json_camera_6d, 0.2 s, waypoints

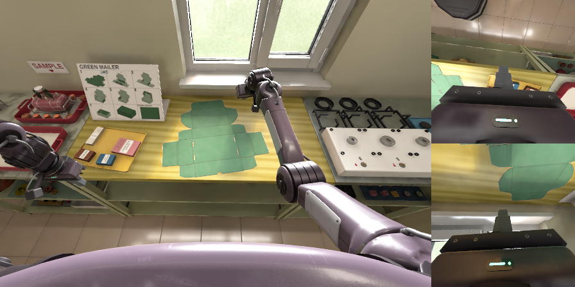R 133 -216 804, -9 1 100, -99 14 -9, 0. L -473 137 612, 1 55 84, -100 2 -1, 0. Base. Head 0 54. Camera 1617, 0 -58 -82
{"right": {"position": [0.133, -0.216, 0.804], "rotation": [0.138, 0.990, -0.002, -0.986, 0.137, -0.094], "gripper": 0.000}, "left": {"position": [-0.473, 0.137, 0.612], "rotation": [0.020, 0.835, -0.550, -1.000, 0.020, -0.006], "gripper": 0.000}, "base": [0.000, 0.000, 0.000], "head": [0.000, 0.951]}

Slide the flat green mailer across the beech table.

{"right": {"position": [0.133, -0.216, 0.804], "rotation": [0.138, 0.990, -0.002, -0.986, 0.137, -0.094], "gripper": 0.000}, "left": {"position": [-0.480, 0.126, 0.628], "rotation": [0.055, 0.869, -0.492, -0.998, 0.054, -0.016], "gripper": 0.001}, "base": [0.000, 0.000, 0.000], "head": [0.001, 0.951]}
